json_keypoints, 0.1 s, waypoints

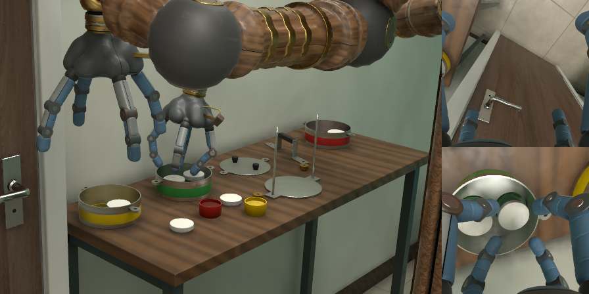R 669 30 79, 5 25 -97, 81 56 18, 69, tips 0 -44 178, 43 0 178, -1 45 179, -43 0 179. L 414 501 322, 0 0 -100, -96 29 0, 195, tips 0 110 179, 110 0 179, 0 -110 179, -110 0 179. Camera -506 1327 711, 59 -74 -32, -77 -63 4
{"right": {"points": [663.4, -0.3, 194.9, 632.8, 5.3, 70.8, 704.8, 54.6, 87.1], "thumb": [0.0, -43.7, 178.3], "index": [43.2, -0.3, 178.2], "middle": [-0.6, 44.7, 178.7], "ring": [-43.4, -0.3, 178.6]}, "left": {"points": [414.3, 500.9, 442.1, 311.0, 532.3, 322.3, 517.3, 470.0, 322.0], "thumb": [0.0, 109.8, 178.8], "index": [109.8, 0.0, 178.8], "middle": [0.0, -109.8, 178.8], "ring": [-109.8, 0.0, 178.8]}}

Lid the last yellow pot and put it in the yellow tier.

{"right": {"points": [625.1, 37.9, 216.4, 600.4, 29.0, 91.0, 658.2, 95.4, 106.9], "thumb": [0.0, -44.5, 179.1], "index": [43.7, -0.3, 177.9], "middle": [-0.5, 45.7, 178.5], "ring": [-43.8, -0.3, 178.0]}, "left": {"points": [413.7, 500.8, 441.9, 311.4, 532.7, 321.5, 517.4, 469.9, 322.4], "index": [109.9, 0.0, 178.8], "ring": [-109.9, 0.0, 178.8]}}
